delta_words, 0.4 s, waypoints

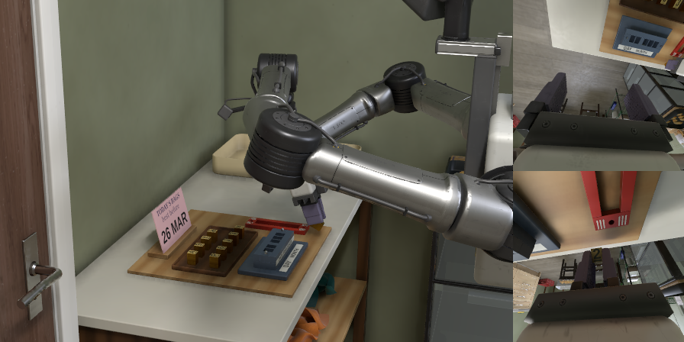R 148 754 1871, 31 95 -9, 29 0 96, 15. L 44 518 1574, 0 100 0, 27 0 96, 94. Camera 815, 0 32 95, 100 -1 0

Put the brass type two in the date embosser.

R right 9 down 4 near 3 tipaway 7 tipleft 26 close 7 L right 0
